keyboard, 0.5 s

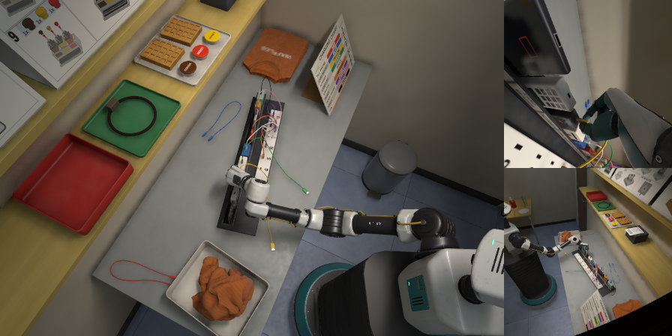R -31 1218 583, 15 76 63, -98 1 22, 0, tips 17 38 124, 17 55 125, 7 45 63, -10 43 56, -22 42 51. Base. Camera 1352, 2 89 45, 100 -2 0

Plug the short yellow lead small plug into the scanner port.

> a1 f4 s4 i7 l2 thumb 1 9 -4 index 1 -8 -4
